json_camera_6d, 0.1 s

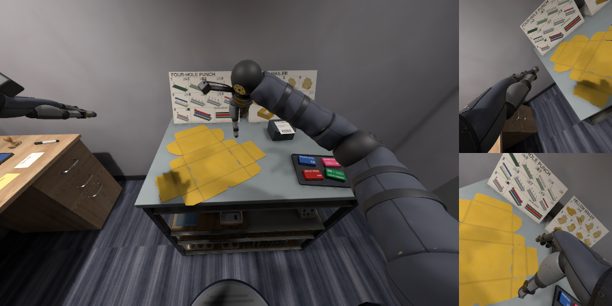R 21 -105 563, 0 72 69, -3 -69 72, 96, tips 15 -12 123, 21 106 124, 4 106 125, -13 107 122, -28 104 102. L -402 -32 388, 0 72 69, 3 69 -72, 29, tips 61 -100 76, 26 -141 101, 4 -149 107, -17 -139 104, -39 -121 87. Base. Head -2 44. Camera 1410, 0 -72 -69
{"right": {"position": [0.021, -0.105, 0.563], "rotation": [-0.999, 0.024, -0.024, -0.034, -0.694, 0.719], "gripper": 0.096, "thumb": [0.015, -0.012, 0.123], "index": [0.021, 0.106, 0.124], "middle": [0.004, 0.106, 0.125], "ring": [-0.013, 0.107, 0.122], "little": [-0.028, 0.104, 0.102]}, "left": {"position": [-0.402, -0.032, 0.388], "rotation": [0.999, -0.024, 0.025, 0.034, 0.694, -0.719], "gripper": 0.029, "thumb": [0.061, -0.100, 0.076], "index": [0.026, -0.141, 0.101], "middle": [0.004, -0.149, 0.107], "ring": [-0.017, -0.139, 0.104], "little": [-0.039, -0.121, 0.087]}, "base": [0.000, 0.000, 0.000], "head": [-0.034, 0.768]}

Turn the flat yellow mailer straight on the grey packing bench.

{"right": {"position": [0.021, -0.105, 0.563], "rotation": [-0.999, 0.024, -0.024, -0.034, -0.694, 0.719], "gripper": 0.096, "thumb": [0.015, -0.012, 0.123], "index": [0.021, 0.106, 0.124], "middle": [0.004, 0.106, 0.125], "ring": [-0.013, 0.107, 0.122], "little": [-0.028, 0.104, 0.102]}, "left": {"position": [-0.402, -0.032, 0.388], "rotation": [0.999, -0.024, 0.025, 0.034, 0.694, -0.719], "gripper": 0.029, "thumb": [0.055, -0.103, 0.075], "index": [0.027, -0.143, 0.097], "middle": [0.005, -0.154, 0.102], "ring": [-0.017, -0.145, 0.097], "little": [-0.039, -0.123, 0.086]}, "base": [0.000, 0.000, -0.001], "head": [-0.033, 0.768]}
